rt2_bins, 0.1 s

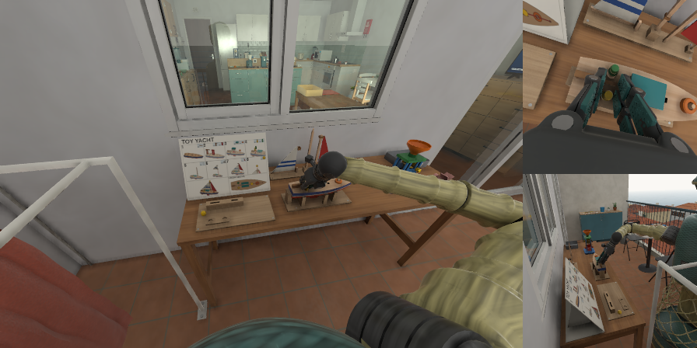R 578 -479 121, 57 -15 -81, -26 -97 0, 23. Camera 129 -39 619, 72 -35 -60, -43 -90 0

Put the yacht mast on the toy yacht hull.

0 127 128 135 128 128 128 203
